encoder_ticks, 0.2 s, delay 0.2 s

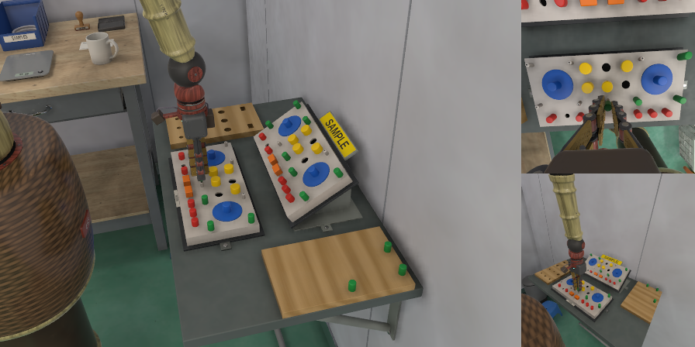R joints -31 23 49 94 0 15 22, 423 238 79, -1 0 -100, 16 -99 0, 13. Torso joints 430. Base. Camera 547 -825 848, 2 80 -60, 100 -6 -4
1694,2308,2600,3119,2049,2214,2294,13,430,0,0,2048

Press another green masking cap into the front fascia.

1695,2316,2601,3114,2049,2211,2293,0,430,0,0,2048
